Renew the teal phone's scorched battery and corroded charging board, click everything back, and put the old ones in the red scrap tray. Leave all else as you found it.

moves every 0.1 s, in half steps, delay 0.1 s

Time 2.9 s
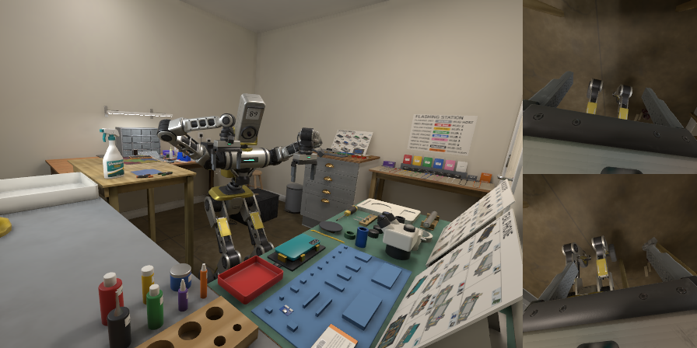C512 R458559526500600500415500448110e389519537 L549569535500600500415500448110e572526602

hold
R500496500 L500496500
R500484500e500484500 L500482500e500484500
R500466500e500466500 L500466500e500466500
R500454500e500456500 L500454500e500456500
R500450500e502454501 L500450500e498454499
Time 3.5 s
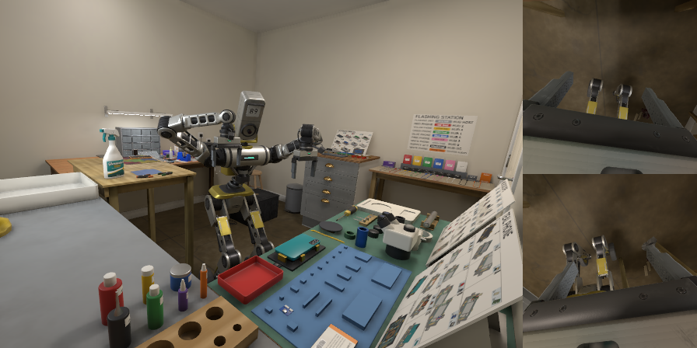C512 R458552526500600500415500448110e389513538 L549562535500600500415500448110e572519602

R500452500e502456501 L500452500e498456499
R500456500e500458500 L500456500e498458499
R500458500e500460500 L500460500e500458500
R500460500e500460500 L500460500e500458500
R500462500e500460500 L500462500e500460500
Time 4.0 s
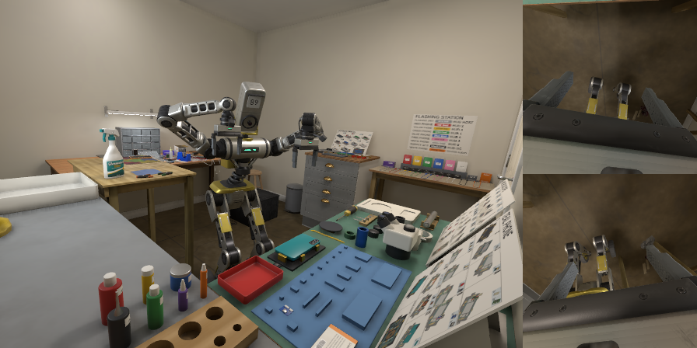C512 R458539527500600500415500448110e389501538 L549550535500600500415500448110e572508602

R500468500e498462499 L500468500e502464501
R500480500e496470499 L500480500e504472500
hold
hold
hold
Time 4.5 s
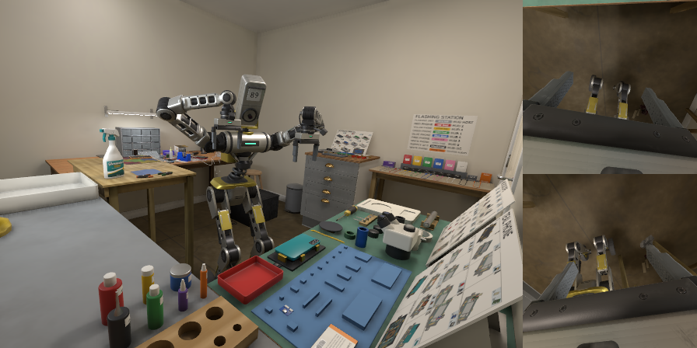C512 R458535526500600500415500448110e388495537 L549546535500600500415500448110e572502602

hold
hold
R500498500 B501500498
B507500493
B515500484
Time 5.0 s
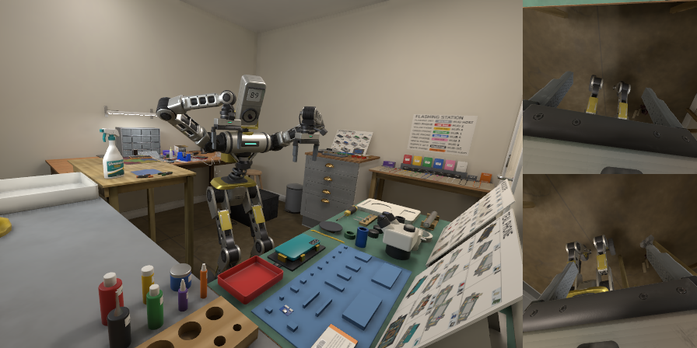C512 R458535526500600500414500449110e388495537 L549545534500600500414500449110e573502600

B523499475
L499502497 B531499467
B539499459
B546498451
R499502498 L501500496 B551497445
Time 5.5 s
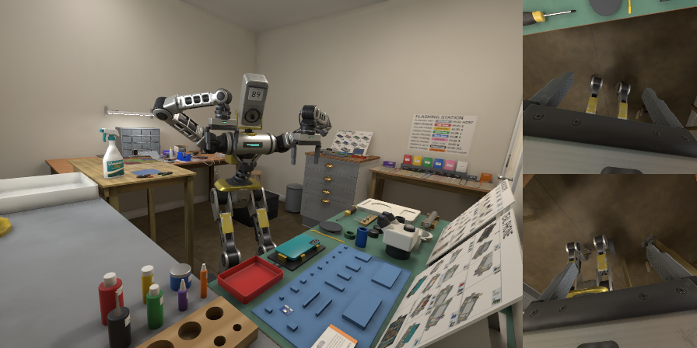C512 R453535512500600500408500461110e385495533 L544545507500600500408500461110e576502570

L498500498 B556497439
R498500500 B561497434
B565496430
L498500498 B567495427
R498500500 B569495425
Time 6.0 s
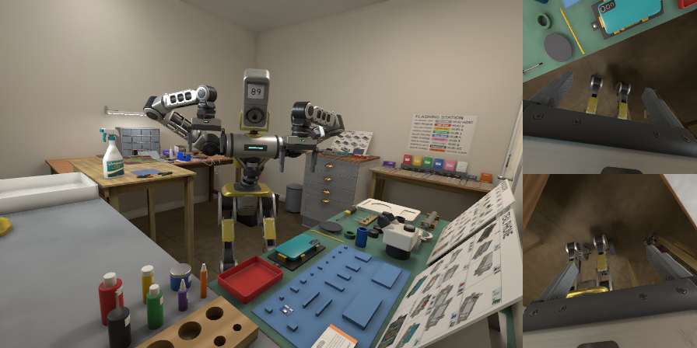C512 R438535489500600500401500485110e378495526 L525545461500600500401500485110e572502514

B570495424
B570495425
B569495426
B567496428
L500500500 B563496431
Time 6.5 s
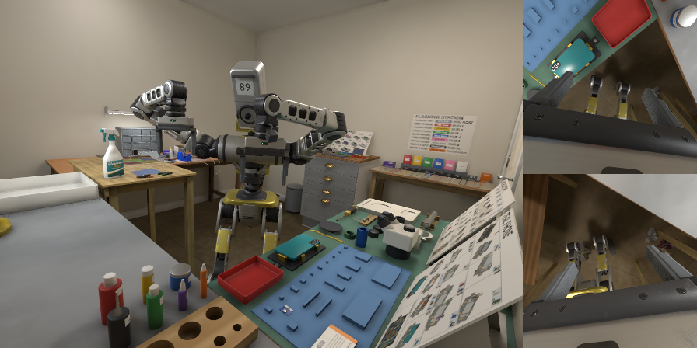C512 R415535468500600500401500514110e368495520 L490545417500600500401500514110e551502454

B559496435
B554497441
B549498447
B543498454
B536498461
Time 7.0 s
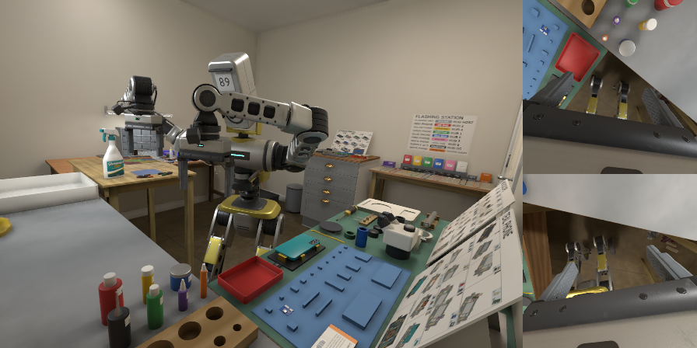C512 R394535457500600500406500535110e359495518 L457545390500600500406500535110e524502414

R500500500 L501498502 B528499469
B520500478
B512500487
R503498501 L503500501
B501500504
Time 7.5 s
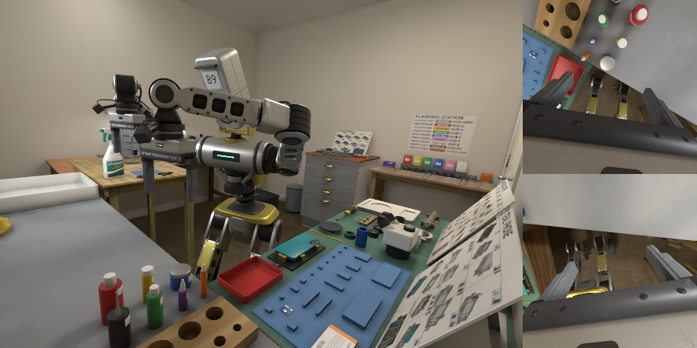C512 R386535454500600500409500542110e356495518 L444545384500600500409500541110e513502402

B500500512
B501500520
B501500528
L502500499 B501500536
R502500499 B501500543
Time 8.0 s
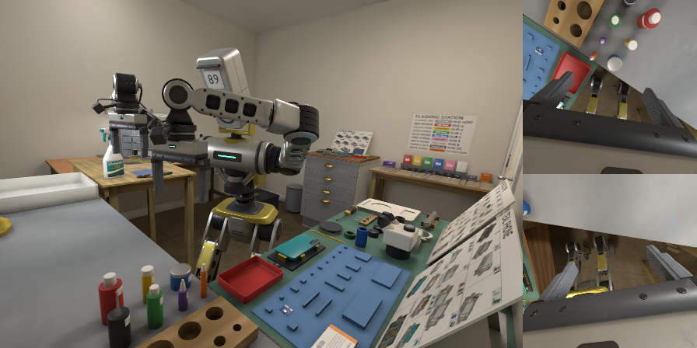C512 R391535447500600500406500534110e356495507 L455545381500600500406500533110e522502405

L503500501 B501501550
B501501556
R502500499 B501500561
B501499566
B501500571
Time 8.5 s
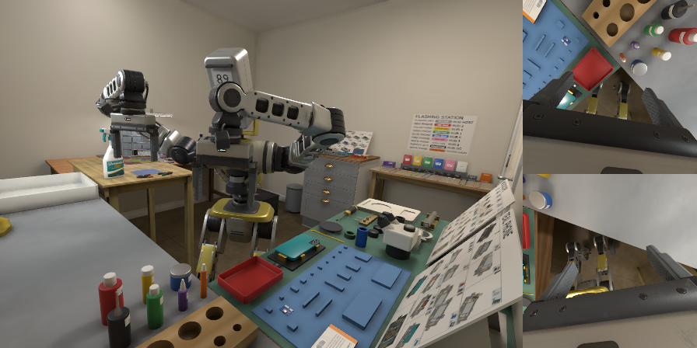C512 R405535429500600500401500512110e357495481 L482545379500600500401500512110e542502417

L502500499 B502500575
R502500500 B502500578
B501500581
B501500582
B501500583
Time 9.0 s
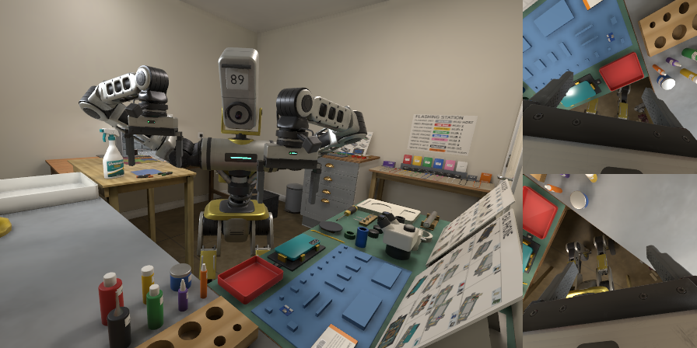C512 R430535411500600500402500482110e369495446 L518545386500600500402500482110e564502440

B502500582
B502500581
B501500580
B501501578
B501501574
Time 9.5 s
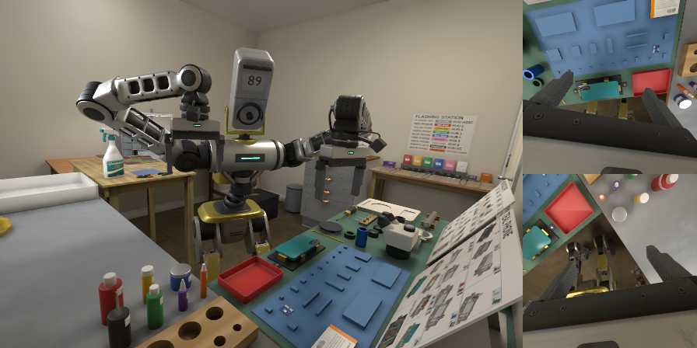C512 R460535401500600500412500453110e391495416 L551545404500600500412500453110e579502470

B501500569
B501500565
R498500499 B501500560
B501500554
B501500548
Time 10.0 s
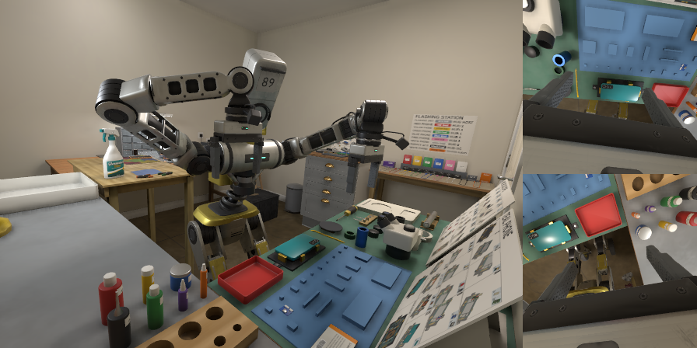C512 R485535400500600500425500433110e414495398 L572545424500600500425500433110e583502495

L498498499 B501500541
B501500533
L498500499 B500500525
R497500500 B500500518
L498500499 B500500510
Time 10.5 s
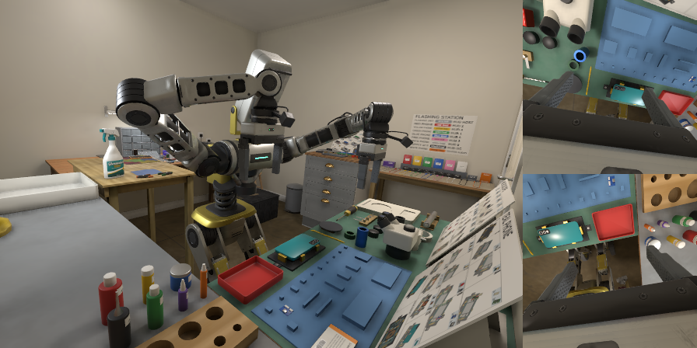C512 R496535401500600500434500425110e427495391 L581545436500600500434500425110e583502507

R498500499 L500500497
hold
hold
hold
E499501
E489515
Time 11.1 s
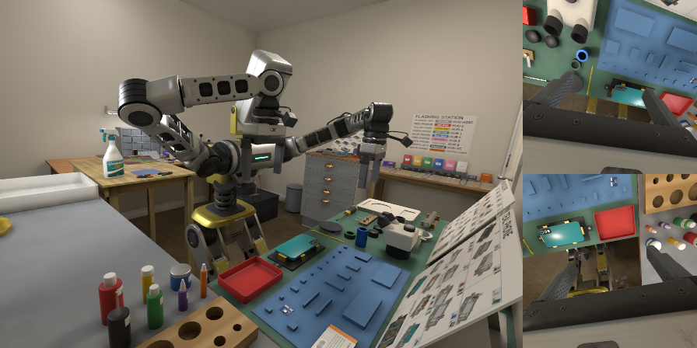C512 R497535401500600500434500425110e427495391 L581545436500600500434500425110e583502507

E471538
E457558
E457558
E471539
hold
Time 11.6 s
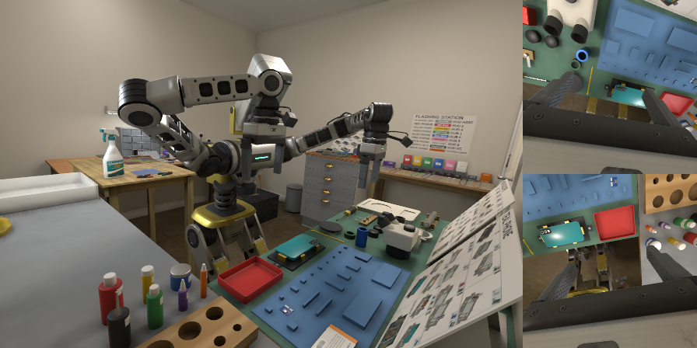C512 R497535401500600500434500425110e427495391 L581545436500600500434500425110e583502507

hold
hold
hold
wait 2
R507512508500512500500 L505500516
R516524517500524500500 L510500537
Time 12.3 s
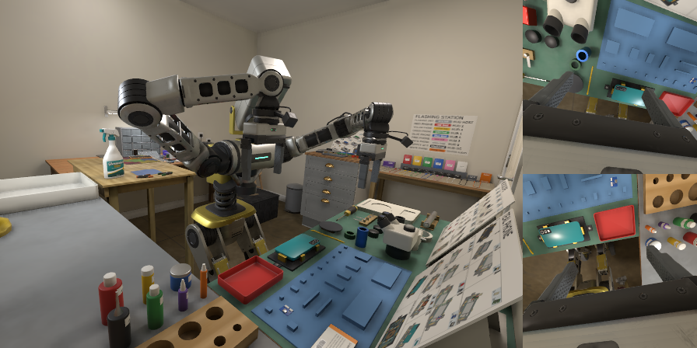C512 R497535401500600500433500426110e427495391 L581545436500600500434500425110e584502509

R524532523500530500500e522502491 L520500562
R525534526500532500500 L524500580
R527536527500534500500 L525500587
R527538527500536500500 L525498587
R527538527500536500500 L527500588
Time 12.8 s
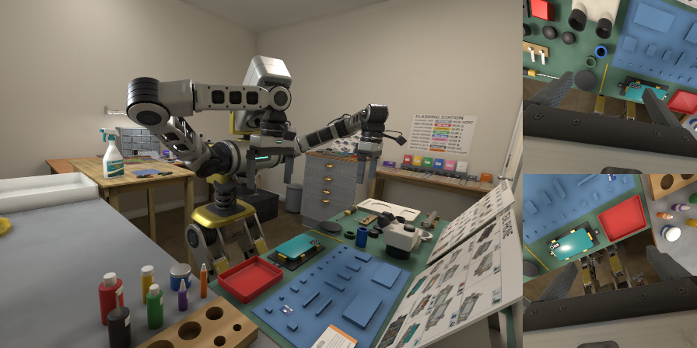C512 R503544408500600500414500449110e435493390 L587545456500600499434500425110e589504529

R525536526501536498500 L526502585e504512581
R525536526501536498500 L520500566
R525536526500536500500 L513498545
R527538527500534500500e539478511 L506500523
R527536527500534500500 L503500508
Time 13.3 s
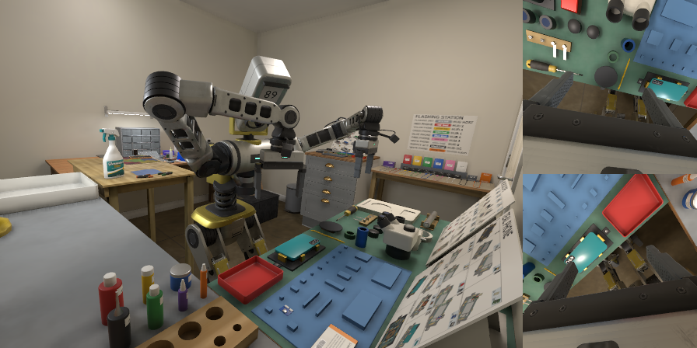C512 R510554415500600500402500481110e445489392 L592545473500600500434500425110e590507544

R525536526500536500500
R525536526501536498500
R527536527501536498500
R527536527500536500500
R527536525500534500500e550486521
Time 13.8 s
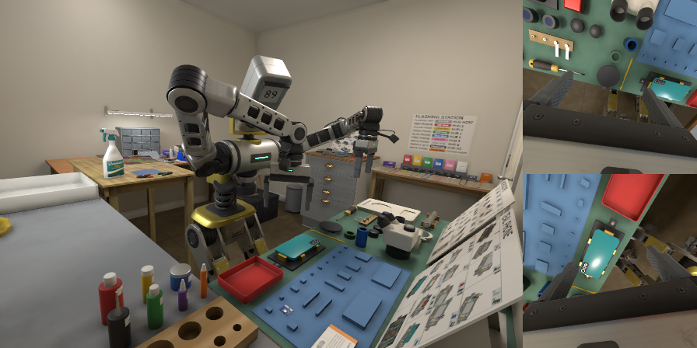C512 R518564423500600500401500515110e457485395 L592545474500600500434500425110e590507544

R526538524501534498500e548486525
R525536526501536498500e549490523
R525536526500536500500e550496521
R524532523500534500500e546496524
R520528519500536500500
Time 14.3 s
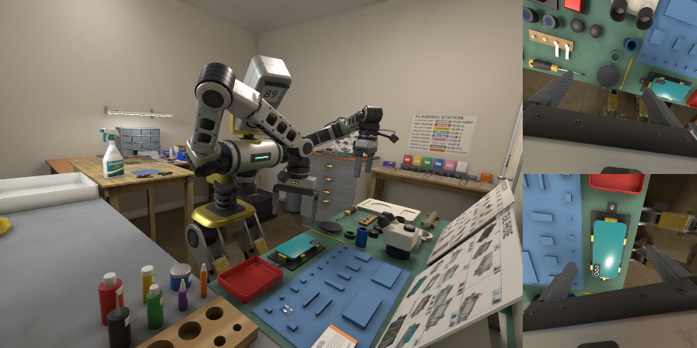C512 R525575430499600500411499546110e471483402 L592545474500600500434500425110e590507544

R515524514501536498500
R512524513501534498500
R512538515500522500500
R516554517
R515564514
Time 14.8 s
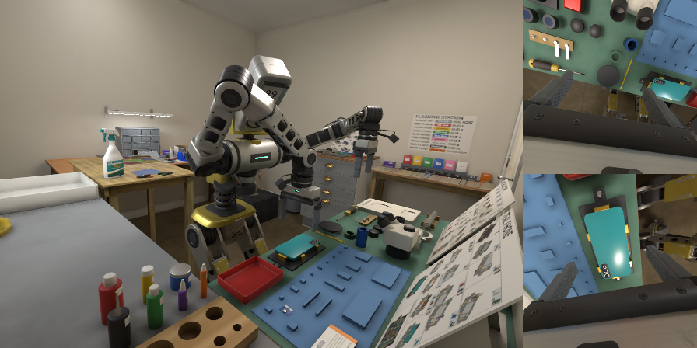C512 R529584434500600500427499568110e481484406 L592545474500600500434500425110e590507544

R509562509
R503538504
R500512500
hold
R500500500
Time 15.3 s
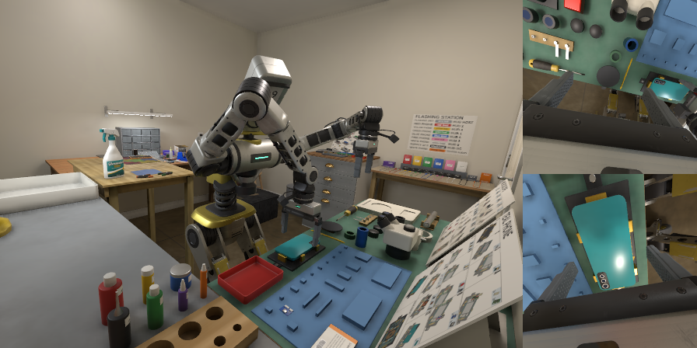C512 R530594435500600500427500568110e488488408 L592545474500600500434500425110e590507544

R502502501500500500476
R502512501
R504522502500502500500e516514499
R504528502e516524490
R502528501e513528484
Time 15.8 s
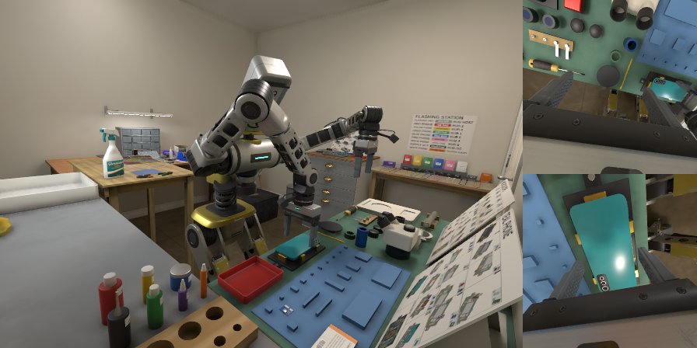C512 R531597436500600500427500569086e491491407 L592545474500600500434500425110e590507544

R500518500e506520488
Re502506496
hold
hold
R500500500500500500478
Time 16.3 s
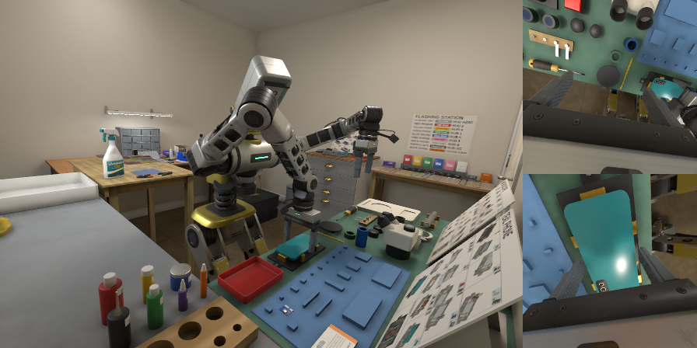C512 R531600436500600500427500569086e491493405 L592545474500600500434500425110e590507544

hold
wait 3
R500496500
R500492500
R500490500
R500492500
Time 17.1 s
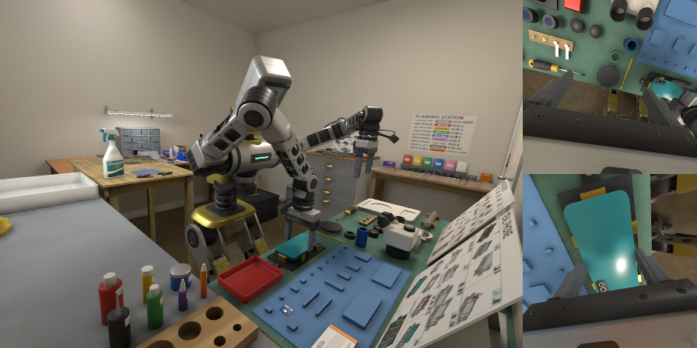C512 R531599436500600500427500569077e491493405 L592545474500600500434500425110e590507544

R500498500
R500498500
R500498500
R500498500
hold
R500498500
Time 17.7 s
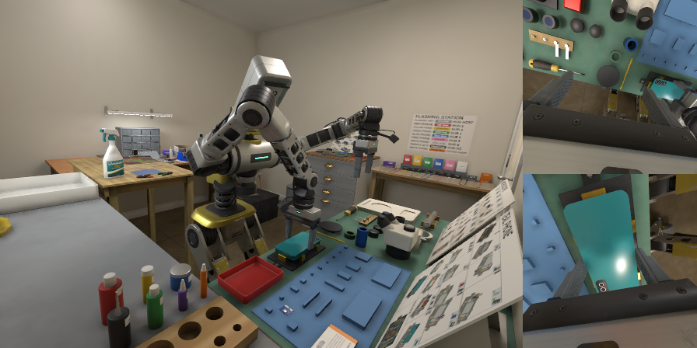C512 R531599436500600500427500569077e490493405 L592545474500600500434500425110e590507544

hold
hold
hold
R500492500
R502486496
R512484477e483506480
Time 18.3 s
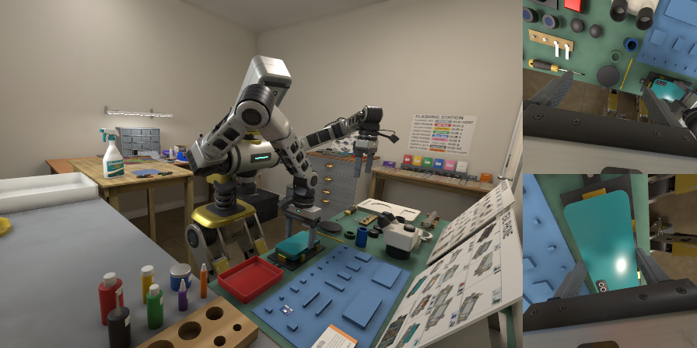C512 R531597436500600500427500569077e489492405 L592545474500600500434500425110e590507544

R524488454e478530455
R533494431e475552440
R539498419e477552448
R542500414e483556455
R545500413498500499500
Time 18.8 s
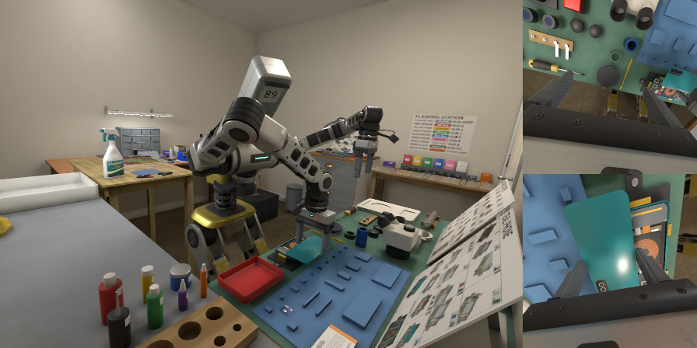C512 R540595417499600501427499569077e483504392 L592545474500600500434500425110e590507544

R543502412
R542500414
R545500413
R545500413
R542506418
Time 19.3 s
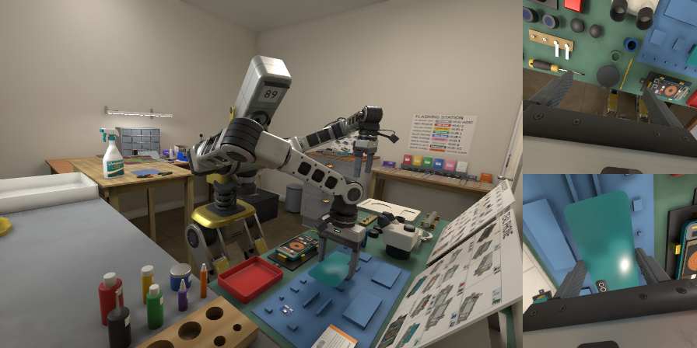C512 R552595393499600501427499569077e485514389 L592545474500600500434500425110e590507544

R539512423
R535526432
R527538447
R517540466
R511530483
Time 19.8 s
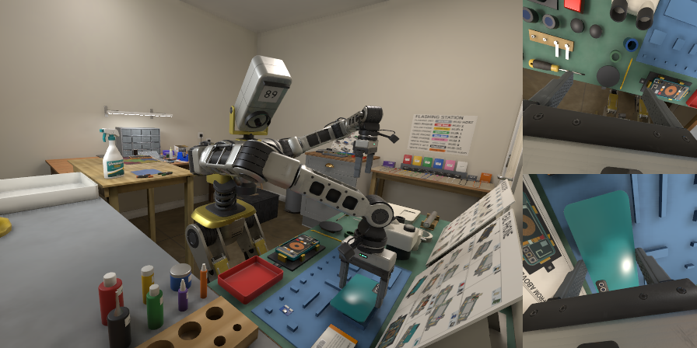C512 R560603377499600501427499569077e493526391 L592545474500600500434500425110e590507544

R505516494
hold
hold
R500500500500502500510
R500500500500502500506
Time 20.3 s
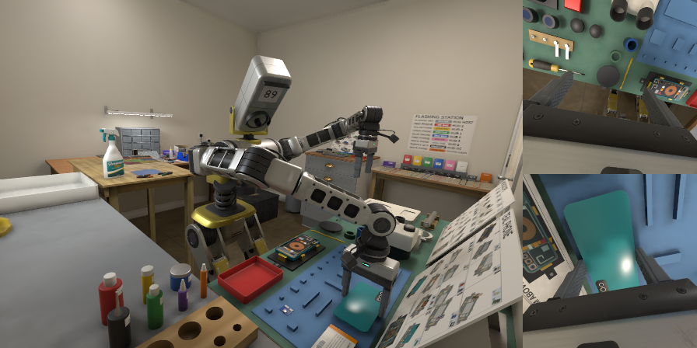C512 R560605376500600500428500569077e494527391 L592545474500600500434500425110e590507544

R500500500500500500500
hold
hold
hold
R500492500
R498482504500498500500
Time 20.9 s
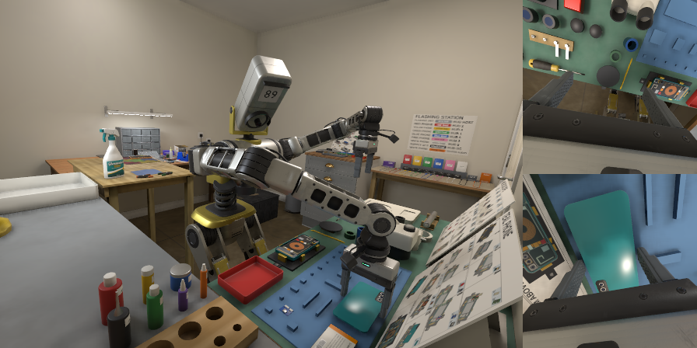C512 R560604376500600500428500569083e493527391 L592545474500600500434500425110e590507544

R490470520500488500500
R482466536500476500484
R477470545500466500500e475458492
R476478551500458500500
R473488558500448500500
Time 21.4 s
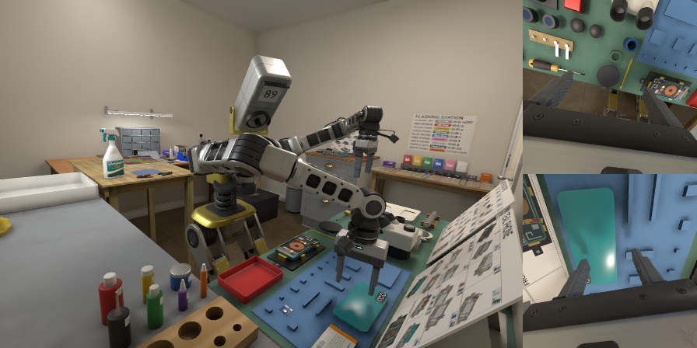C512 R556597386500600500413500549067e488518389 L592545474500600500434500425110e590507544

R466496566500440500500
R463500573502434501500
R463500577502432501500
R461500581500432500500
R459500580500434500500e492482503
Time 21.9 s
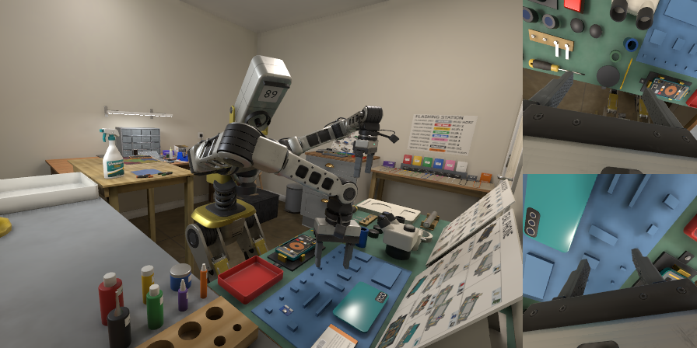C512 R546596406501600500401501490067e482514387 L592545474500600500434500425110e590507544

R459500580501434503500
R462500579501432503500
R467500569500434500500
R472502555500440500500
R477510545502460501500
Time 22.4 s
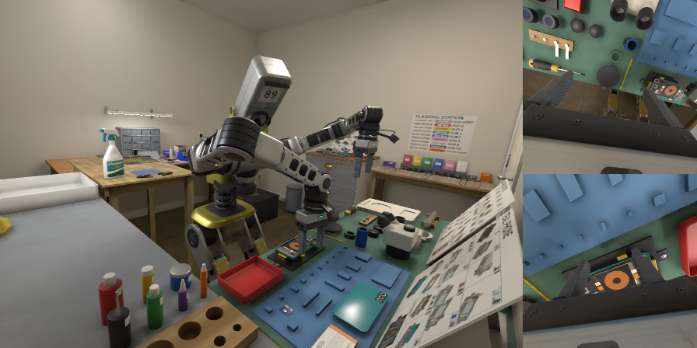C512 R536596425501600499425500434067e482511388 L592545474500600500434500425110e590507544

R482518536502482501500
R489514521500494500500
hold
hold
hold
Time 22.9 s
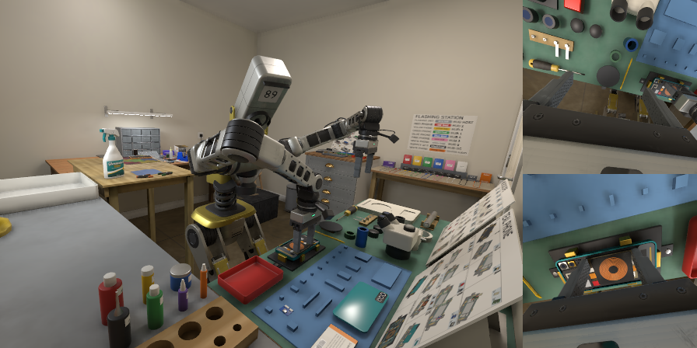C512 R534599430500600500431500427067e484512388 L592545474500600500434500425110e590507544

hold
R501506498e502500501
R501512498e505500503
R500510500
hold
hold
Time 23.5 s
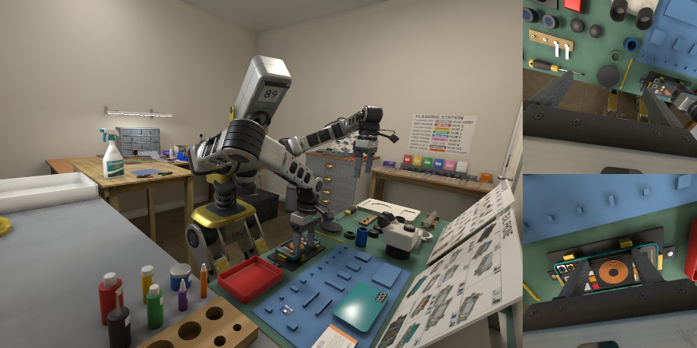C512 R534600430500600500431500428067e485512389 L592545474500600500434500425110e590507544

hold
R500502500
R500504500500500500495
R500506500
hold
R500502500
R500498500
R500496500
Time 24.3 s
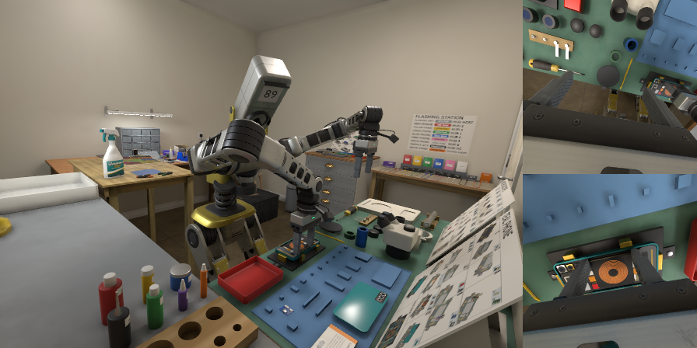C512 R534600430500600500431500428065e485512389 L592545474500600500434500425110e590507544

R500494500
hold
R500496500
R500492500
R500490500
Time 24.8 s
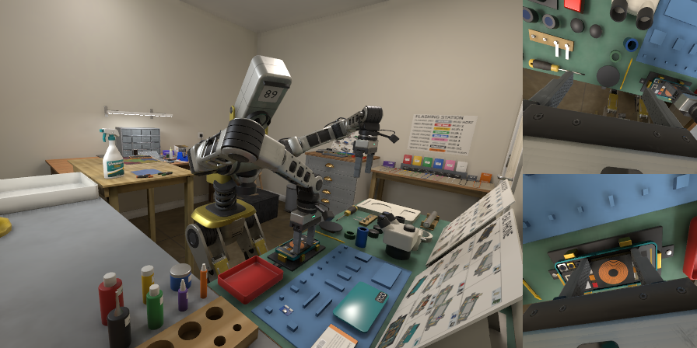C512 R534599430500600500431500428065e484512389 L592545474500600500434500425110e590507544

hold
hold
hold
R525494490500500500508
R550488481
R570490473
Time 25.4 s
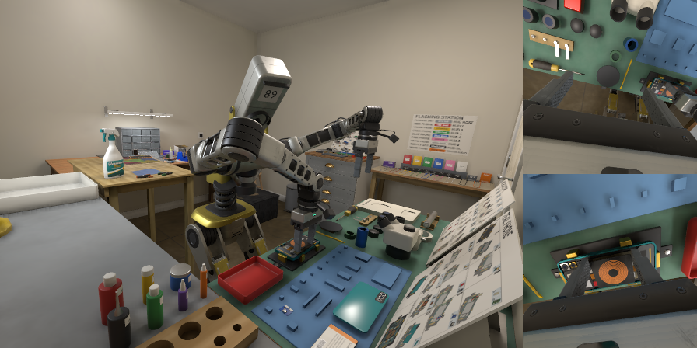C512 R537597428500600500431500428066e486512389 L592545474500600500434500425110e590507544

R583496469
R589500467500500500500
R592500466e551522533
R589504467
R584510467
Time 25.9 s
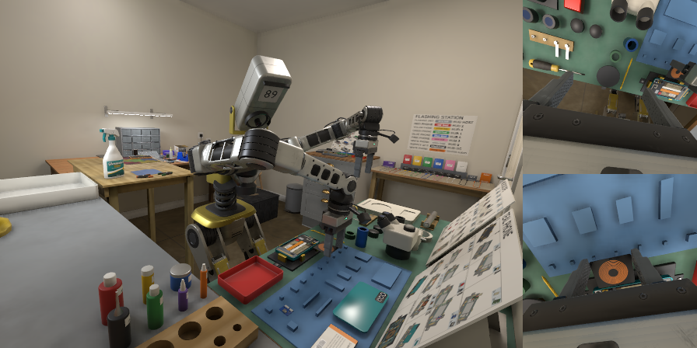C512 R560596420499600500431500428066e498519397 L592545474500600500434500425110e590507544

R573524472
R558536478
R539536486
R520530492
R506518496
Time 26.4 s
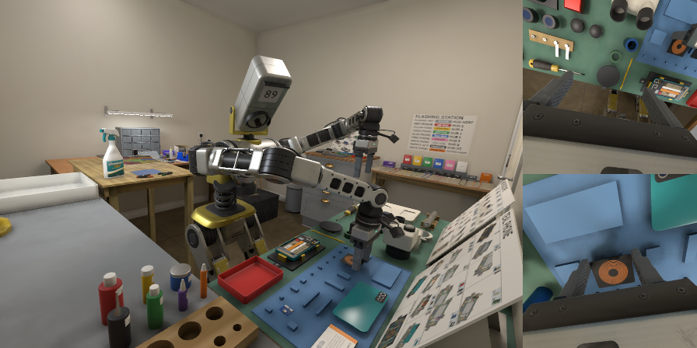C512 R576604414500600500431500428066e507530405 L592545474500600500434500425110e590507544

hold
hold
hold
R500502500500500500510
R500502500500500500506
hold
